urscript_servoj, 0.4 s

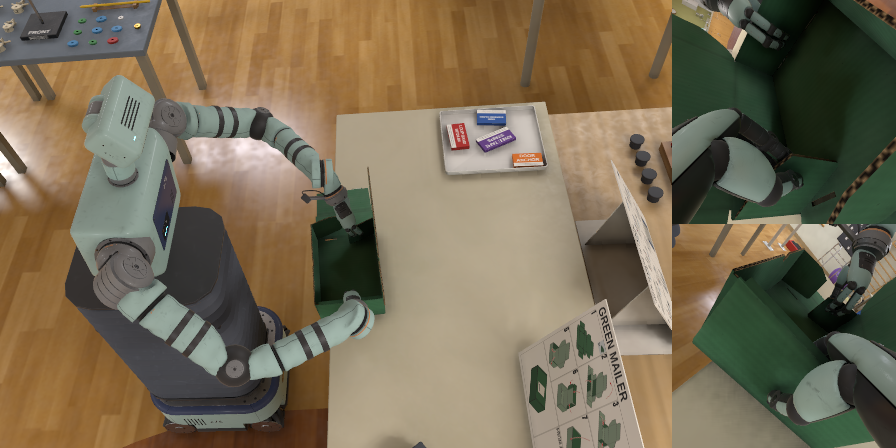R joints 51 37 -36 69 117 -89 -44, 530 -152 31, -1 6 -100, -5 100 6, 6, tips 13 38 102, 18 56 104, 3 57 104. L joints 49 39 -46 96 68 -66 1, 538 91 51, 26 11 -96, -41 91 0, 0, tips 12 -33 103, 17 -41 104, 2 -42 104. Torso joints 239. Base. Camera 660 -950 1519, -10 59 -80, 99 2 -11
servoj([0.8848, 0.6483, -0.6363, 1.2118, 2.0499, -1.5558, -0.7689]) # right
rq_move(237) # right
set_thumb([0.013, 0.038, 0.102]) # right
set_index([0.018, 0.056, 0.104]) # right
set_middle([0.003, 0.057, 0.104]) # right
servoj([0.8532, 0.6852, -0.8099, 1.6820, 1.1949, -1.1480, 0.0197]) # left
rq_move(255) # left
set_thumb([0.012, -0.033, 0.103]) # left
set_index([0.017, -0.041, 0.104]) # left
set_middle([0.002, -0.042, 0.104]) # left
set_torso([0.239])
set_base([0.000, 0.000, 0.0000])

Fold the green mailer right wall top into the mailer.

servoj([0.8791, 0.6359, -0.6384, 1.1882, 2.0374, -1.5500, -0.7894]) # right
rq_move(255) # right
set_thumb([0.013, 0.040, 0.102]) # right
set_index([0.017, 0.053, 0.104]) # right
set_middle([0.003, 0.055, 0.104]) # right
servoj([0.8480, 0.6775, -0.8159, 1.6556, 1.1981, -1.1357, 0.0006]) # left
set_thumb([0.017, -0.061, 0.087]) # left
set_index([0.016, -0.023, 0.093]) # left
set_middle([0.004, -0.032, 0.099]) # left
set_base([0.000, 0.000, 0.0005])
